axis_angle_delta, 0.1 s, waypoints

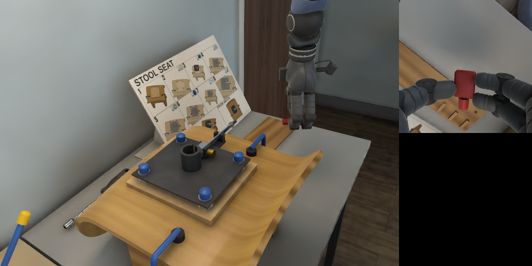R 161 -785 148, -3 -3 -100, 31 95 -4, 22, tips 0 -24 159, 15 21 160, -15 21 160. Base. Camera 601 -107 625, -21 -81 -54, -95 29 -7

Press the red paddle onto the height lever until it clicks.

position: 6.6 2.0 4.5; rotation: 0.00 0.02 1.00 23.6; gripper: 0.7; thumb: 0.0 2.2 -1.4; index: 0.0 -1.7 -0.8; middle: 0.0 -1.7 -0.9
base: 0.0 0.0 0.1
